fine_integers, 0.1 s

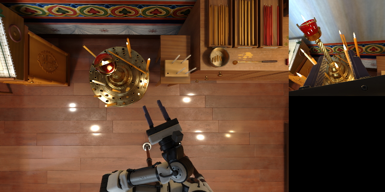R 647 172 569, 88 34 -33, 32 -94 -11, 45. Base. Camera 683 211 1173, 1 -2 -100, -4 -100 2
64740,17250,56906,-23417,-3039,-16220,4478,0,0,0

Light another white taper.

61556,15743,55715,-24701,-2424,-16759,4478,23,16,-1
